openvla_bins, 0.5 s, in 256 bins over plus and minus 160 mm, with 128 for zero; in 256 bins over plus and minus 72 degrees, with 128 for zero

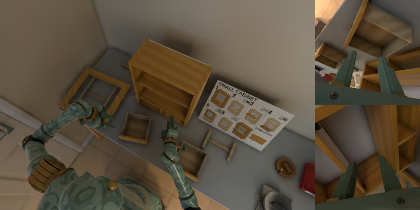R 68 86 1024, 5 -71 70, -25 67 70, 36. L -245 97 1052, 59 38 71, -2 -87 49, 36. Base. Camera 1181, -1 -42 -91

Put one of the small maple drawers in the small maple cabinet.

174 227 130 85 98 140 83 173 178 163 136 125 151 84 128 128 128
